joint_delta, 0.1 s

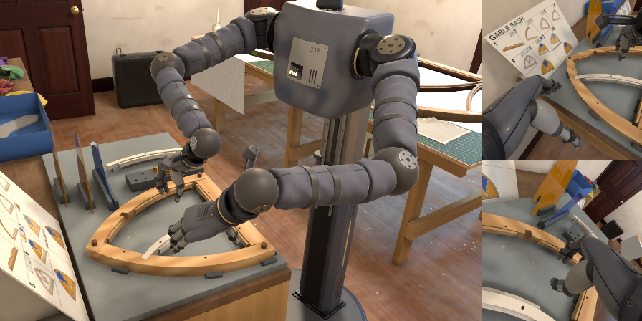R joints 76 11 -102 85 63 -113 161, 503 -103 108, 3 -7 -100, 9 -99 8, 37, tips 15 20 124, 24 73 126, 7 73 126, -9 40 66, -21 39 60. L joints 59 35 -47 65 92 -78 -25, 612 197 194, -31 -22 -93, -66 75 4, 96, tips 15 12 123, 21 -106 124, 4 -106 125, -13 -107 122, -28 -104 102. Torso joints 829. Base. Camera 1056 768 761, -60 -65 -47, -75 66 3

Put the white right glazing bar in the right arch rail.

R558604434612553560534499t500500500i500500500l500500500 L499500500500500501499500 T501 B500500500
